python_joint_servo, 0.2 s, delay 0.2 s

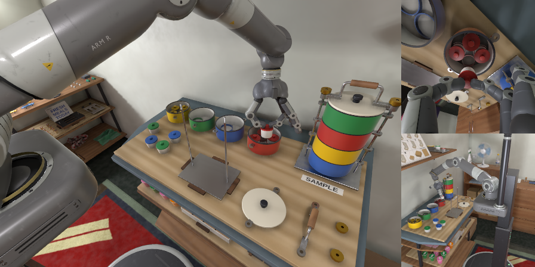R joints 18 65 4 59 -39 81 25, 688 -230 138, -23 -13 -97, 55 -83 -2, 9, tips 0 -18 157, 30 100 174, 0 14 159, -30 100 175. Torso joints 866. Base. Camera 115 -411 582, 58 52 -62, 60 -79 -11
arm.servo_j([0.311, 1.126, 0.074, 1.025, -0.674, 1.412, 0.431])
arm.gripper.move(0.009)
arm.move_thumb(0.000, -0.018, 0.157)
arm.move_index(0.030, 0.100, 0.174)
arm.move_middle(0.000, 0.014, 0.159)
arm.move_ring(-0.030, 0.100, 0.175)
torso.move(0.866)
base.move(0.000, 0.000, 0.000)

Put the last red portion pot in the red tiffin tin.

arm.servo_j([0.309, 1.205, 0.070, 0.996, -0.658, 1.351, 0.462])
arm.gripper.move(0.000)
arm.move_thumb(0.000, -0.013, 0.155)
arm.move_index(0.030, 0.100, 0.175)
arm.move_middle(0.000, 0.007, 0.156)
base.move(0.000, 0.000, -0.001)
